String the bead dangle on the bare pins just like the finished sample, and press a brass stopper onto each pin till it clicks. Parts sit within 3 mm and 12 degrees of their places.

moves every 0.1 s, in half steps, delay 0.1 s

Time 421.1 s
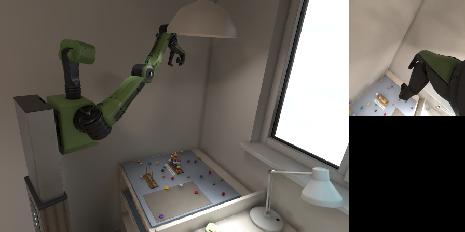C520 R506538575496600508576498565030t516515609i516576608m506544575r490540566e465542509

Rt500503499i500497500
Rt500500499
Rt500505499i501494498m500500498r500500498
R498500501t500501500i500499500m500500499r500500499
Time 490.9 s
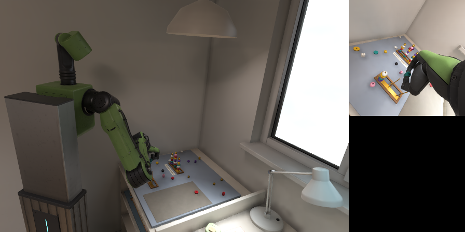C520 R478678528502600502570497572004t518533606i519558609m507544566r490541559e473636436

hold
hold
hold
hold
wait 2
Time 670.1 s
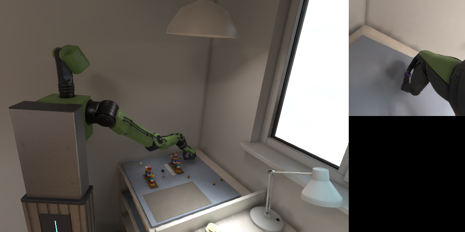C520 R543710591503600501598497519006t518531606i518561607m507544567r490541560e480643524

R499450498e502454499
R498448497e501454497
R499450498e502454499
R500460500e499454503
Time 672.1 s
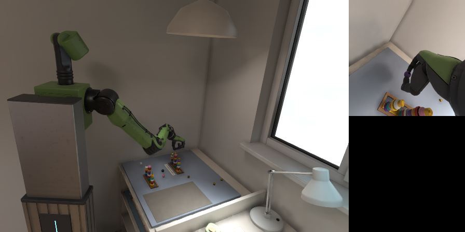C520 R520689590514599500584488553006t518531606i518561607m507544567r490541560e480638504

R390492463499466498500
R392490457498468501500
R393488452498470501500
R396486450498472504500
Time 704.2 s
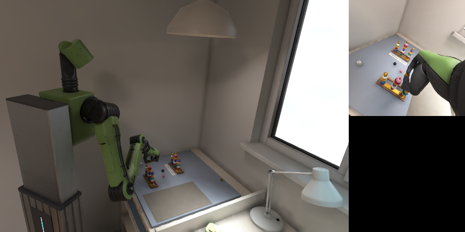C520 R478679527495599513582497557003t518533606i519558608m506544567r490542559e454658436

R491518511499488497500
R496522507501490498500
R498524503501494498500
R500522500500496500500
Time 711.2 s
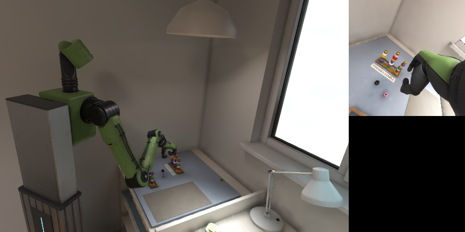C520 R507678545508600505584491554013t517527607i517567608m506543574r490540566e467658460

R606486531499518494500
R606482527500518496500
R607476522502520497500
R607472518502520497500
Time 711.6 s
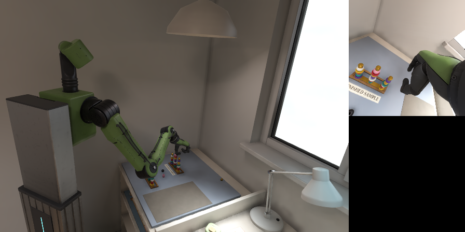C520 R529675552511599503590489542013t517527607i517567608m506543574r490540566e477653472

R609468512502522497500
R607466506503522499500
R604462499504522500500
R603458494504524500500
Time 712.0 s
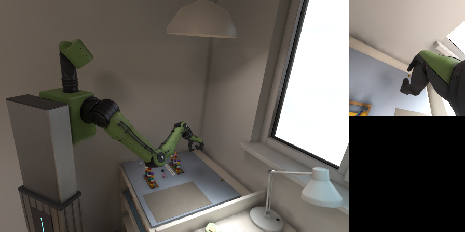C520 R551669555512599502596488527013t517527607i517567608m506543574r490540566e486644482

R603454487506524502500
R602452481508526503500
R598452472510528504500
R593452464510528506500
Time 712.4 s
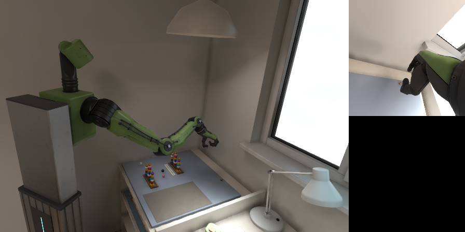C520 R573660553510599505599490509013t517527607i517567608m506543574r490540566e495632491

R585454459510528506500
R573458456512526507500
R552468462510520506500
R531480473507514504500
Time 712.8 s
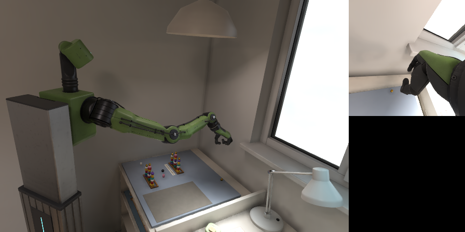C520 R589651545506599511599496489013t517527607i517567608m506543574r490540566e502617497

R514490485503508502500
hold
hold
hold
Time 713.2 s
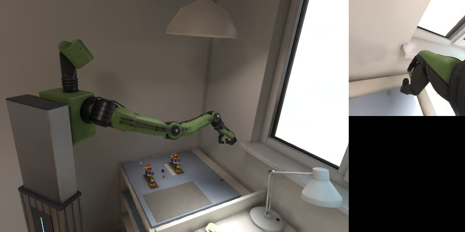C520 R592649542505599514599498484013t517527607i517567608m506543574r490540566e504611497

R500504500
R500510500e500508500
R500520500e500518500
R499530502e500530500
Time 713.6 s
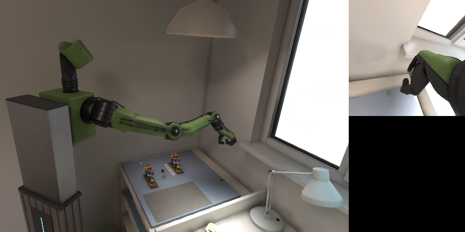C520 R592650542505599514599497484013t517527607i517567608m506543574r490540566e504612497

R499538502e500538500
R500546500e500544500
R500554500e500546500
R500550500e500544500
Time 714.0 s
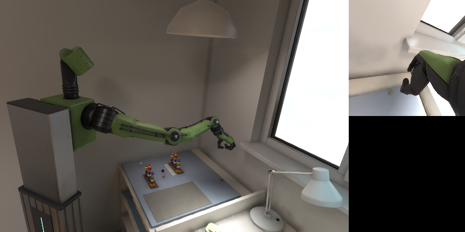C520 R592659542505599514599497484013t517527607i517567608m506543574r490540566e504619497

R499542502e500542500
R500538500e500542500
R498542499e500542500
R500538500e500538500
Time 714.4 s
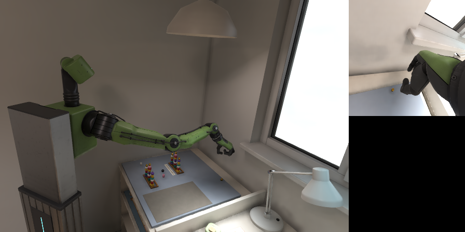C520 R592669542505599514599497484013t517527607i517567608m506543574r490540566e504628497

R499538502e500538500
R499534502e502538501
R500540500e500540500
R500540500e500540500
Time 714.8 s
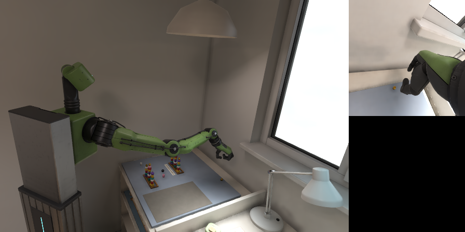C520 R592677542505599514599497484013t517527607i517567608m506543574r490540566e504636497

R500540500e500540500
R500538500e500540500
R500538500e500540500
R500540500e500540500
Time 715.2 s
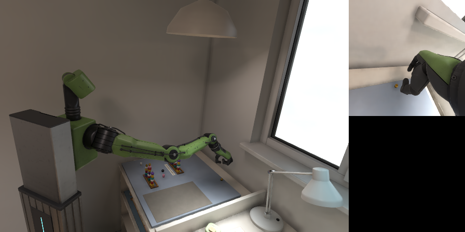C520 R592685542505599514599497484013t517527607i517567608m506543574r490540566e504645497

R500538500e500540500
R500540500e500542500
R499542502e500544500
R499544502e500544500
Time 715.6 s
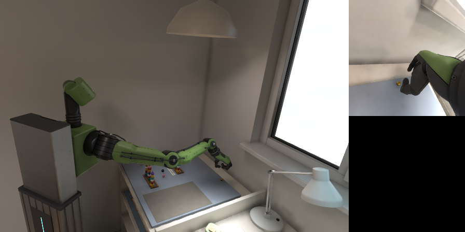C520 R592694542505599514599497484013t517527607i517567608m506543574r490540566e504653497

R500542500e500542500
R500542500e500542500
R500542500e500542500
R500540500e500542500
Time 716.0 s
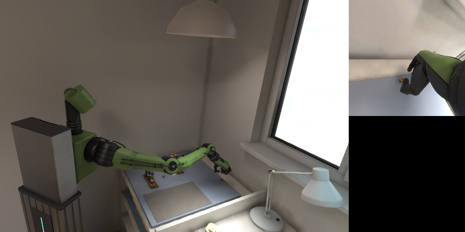C520 R592703542505599514599497484013t517527607i517567608m506543574r490540566e504662497

R500532500e502540501
R500520500e502530501
R498510499e500518500
hold
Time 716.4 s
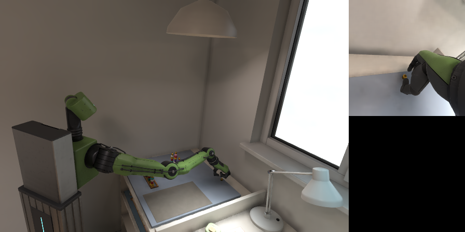C520 R592709542505599514599497484013t517527607i517567608m506543574r490540566e504670497

hold
hold
R499502502
hold
hold
R500500500
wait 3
R504506500500498500500
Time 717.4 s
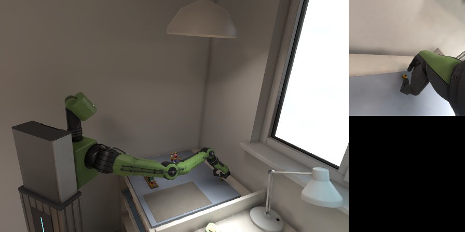C520 R592709542505599514599497484013t517527607i517567608m506543574r490540566e504671497

R508514498500496500500
R511520497500496500500
R511522497500496500500
R507524500500496500500
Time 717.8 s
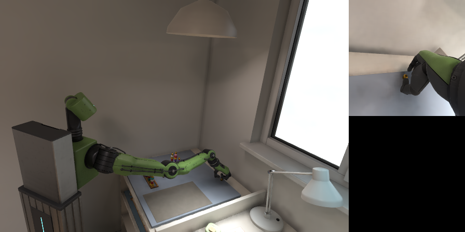C520 R594712542504599514599497486013t517527607i517567608m506543574r490540566e505670498

R502522501
R500514500
R500508500
R500502500
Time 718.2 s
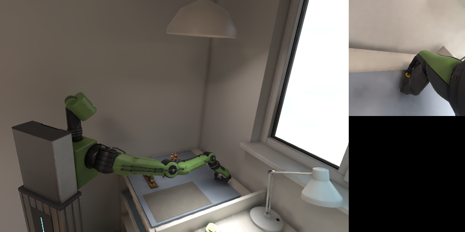C520 R595716542504599514599498488013t517527607i517567608m506543574r490540566e505669499

hold
hold
Rt500505500i500495500
hold
Ri501495500
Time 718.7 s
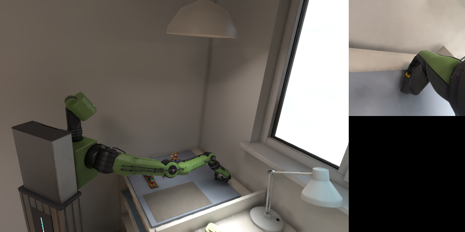C520 R595716542504599514599498488010t517529607i517565608m506543574r490540566e504669499

Ri501495500
Ri501495500
Rt500502500i500495500
Rt500503500i500495500
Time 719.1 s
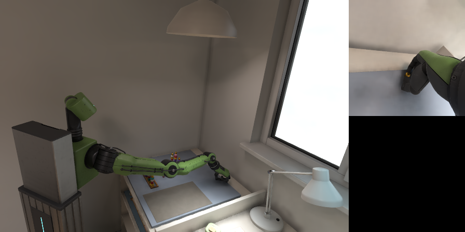C520 R595716542504599514599498488004t517532607i519559608m506543574r490540566e504669499

Rt500500499i500499499
Rt501502498i501497498m500500497r500500497
hold
R500494500t501504498i501496498m500500497r500500497
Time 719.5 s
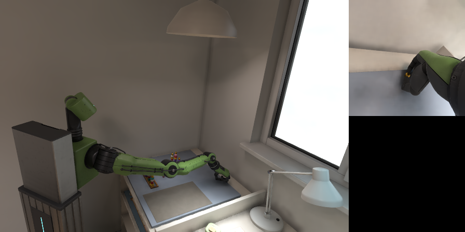C520 R595716542504599514599498488003t518533606i519558608m506543572r490540565e504669499

R500484500t500503499m500500497r500500497
R500476500m500500497r500500497
R498474499m500500497
R500478500m500500497r500501498
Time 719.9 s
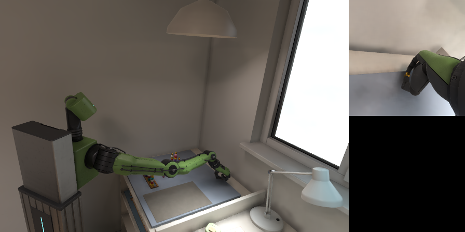C520 R595713542504599513599497488002t518533606i519558608m506543569r490540561e505669499

R500488500
hold
hold
hold
R498494499
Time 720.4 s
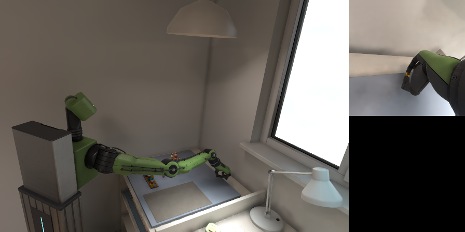C520 R595710542504599513599498488002t518533606i519558608m506543566r490541559e505668499

R497486501e498488499
R500476500e498476499
R500466500e500466500
R498456499e500464500
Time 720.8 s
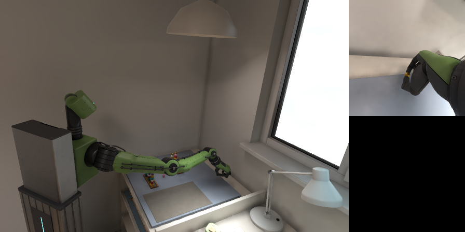C520 R595707542504599513599497488002t518533606i519558608m506543566r490541559e505665498

R500450500e501460498
R498458499e500462500
R498460499e500462500
R499462502e500462500
